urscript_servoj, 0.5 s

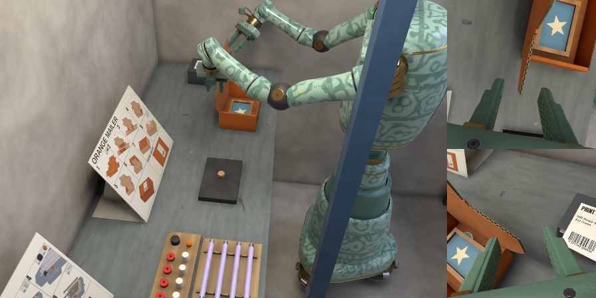R joints 49 11 10 64 78 -100 -28, 659 -247 1017, 50 61 -62, 77 -64 -1, 50. L joints 70 10 -36 52 96 -120 -16, 618 119 1039, 4 -34 -94, -99 -14 0, 40. Torso joints 398. Base. Camera 162 1422 1968, 23 -71 -67, -95 -31 1
servoj([0.8494, 0.1881, 0.1660, 1.1124, 1.3528, -1.7452, -0.4900]) # right
rq_move(139) # right
servoj([1.2217, 0.1685, -0.6311, 0.9097, 1.6829, -2.0896, -0.2750]) # left
rq_move(161) # left
set_torso([0.398])
set_base([0.000, 0.000, 0.0000])

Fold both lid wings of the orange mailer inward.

servoj([0.8062, 0.1708, 0.1637, 1.0226, 1.3190, -1.6386, -0.6286]) # right
rq_move(167) # right
servoj([1.1878, 0.1010, -0.6490, 0.7869, 1.5565, -1.9252, -0.4208]) # left
rq_move(254) # left
set_base([0.000, 0.000, 0.0002])
